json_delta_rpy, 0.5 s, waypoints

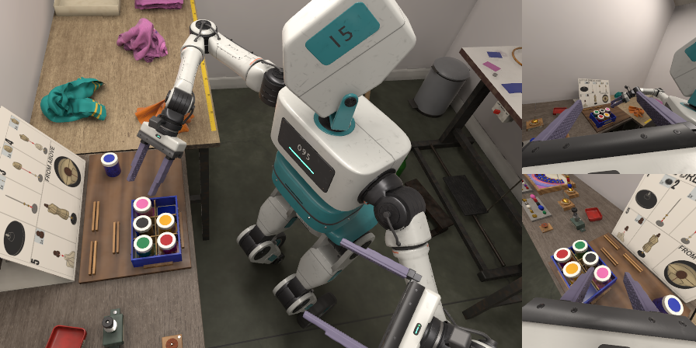R 485 -259 139, 64 25 -73, 35 -93 -1, 70. L 352 295 424, 39 -92 -7, -83 -39 40, 128. Base. Camera 646 393 1042, -42 -45 -79, -81 57 10

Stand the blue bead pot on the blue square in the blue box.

{"right": {"position": {"x": 30.9, "y": -179.5, "z": -16.7}, "rotation": {"roll": -1.5, "pitch": 3.1, "yaw": 0.1}}, "left": {"position": {"x": 0.2, "y": 0.0, "z": -0.1}}, "base": {"forward": -0.2, "left": 0.0, "turn_left": 0.0}}
